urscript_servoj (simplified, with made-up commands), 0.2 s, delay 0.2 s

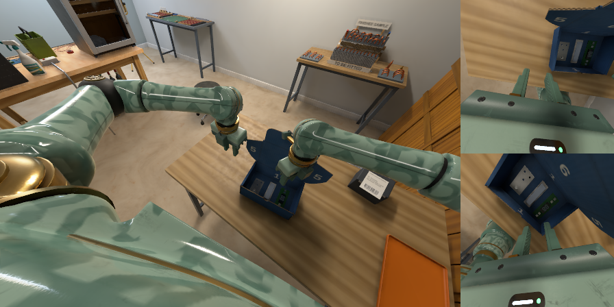R joints 83 14 -97 92 109 -97 53, 427 -17 195, 0 0 -100, 83 -56 0, 28. L joints 80 49 -87 115 104 -99 86, 428 202 233, 12 -3 -99, -20 -98 1, 32. Torso joints 431. Base. Camera 105 36 663, 55 29 -78, 46 -89 0
right: servoj([1.4514, 0.2485, -1.6933, 1.6071, 1.9017, -1.6955, 0.9278])
right: rq_move(190)
left: servoj([1.3885, 0.8599, -1.5187, 2.0133, 1.8115, -1.7347, 1.4992])
left: rq_move(180)
set_torso([0.431])
set_base([0.000, 0.000, 0.0000])

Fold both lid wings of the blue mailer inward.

right: servoj([1.4741, 0.5226, -1.6796, 1.7938, 1.9100, -1.7018, 0.8077])
left: servoj([1.3393, 0.8081, -1.4129, 1.8339, 1.8744, -1.7104, 0.7399])
set_base([0.000, 0.000, -0.0002])
